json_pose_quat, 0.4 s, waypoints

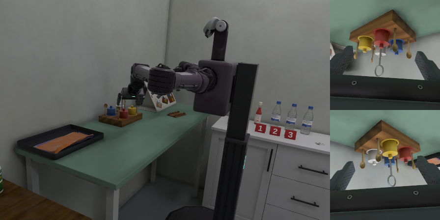R 479 -171 171, 50 51 -70, -72 70 0, 110. L 476 172 171, 50 -50 -71, 71 71 0, 110. Base. Camera -221 1312 489, 37 -89 -25, -91 -40 8
{"right": {"position": [0.479, -0.171, 0.171], "rotation": [0.354, -0.358, 0.851, 0.150], "gripper": 0.110}, "left": {"position": [0.476, 0.172, 0.171], "rotation": [0.355, 0.352, 0.854, -0.147], "gripper": 0.110}, "base": [0.000, 0.000, 0.000]}

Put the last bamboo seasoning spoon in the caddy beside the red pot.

{"right": {"position": [0.476, -0.171, 0.171], "rotation": [0.354, -0.354, 0.852, 0.148]}, "left": {"position": [0.474, 0.172, 0.172], "rotation": [0.355, 0.349, 0.855, -0.146]}}
